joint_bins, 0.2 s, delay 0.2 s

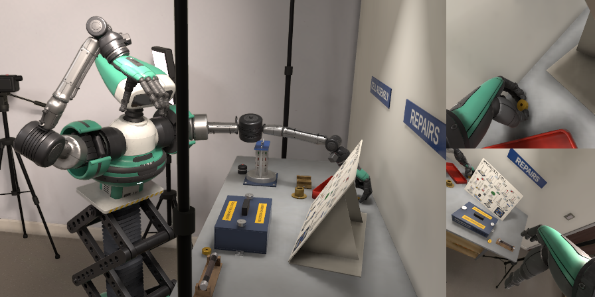R joints 127 51 -48 90 -85 115 -159, 435 -244 423, 0 -1 -100, 91 42 0, 96, tips 15 -12 123, 21 106 124, 4 106 125, -13 107 122, -28 104 102. L joints 106 45 -108 33 102 -48 3, 714 524 16, -1 0 -100, -96 -26 1, 21, tips 15 -28 124, 24 -63 125, 7 -65 125, -10 -40 63, -21 -40 57. Torso joints 173. Base. Camera 1279 -938 629, -62 74 -28, 77 64 1

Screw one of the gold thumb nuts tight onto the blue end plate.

129 128 128 127 128 129 128 255 128 128 128 128 128 128 128 128 128 128 128 128 128 128 128 155 133 103 147 125 119 155 16 128 128 128 128 128 128 128 128 128 128 128 127 128 128 127 127 128 128 128
